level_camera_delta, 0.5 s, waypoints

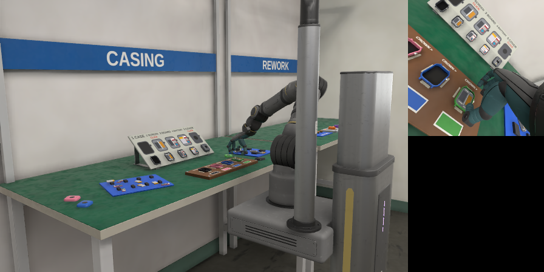R 141 329 1534, -3 100 -4, -74 1 68, 28, tips 13 10 91, 13 66 91, 5 36 62. Base. Camera 364, 0 15 99, 100 2 0

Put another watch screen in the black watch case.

R516485634529565482499t500502500i500501500m500500500 B500500500
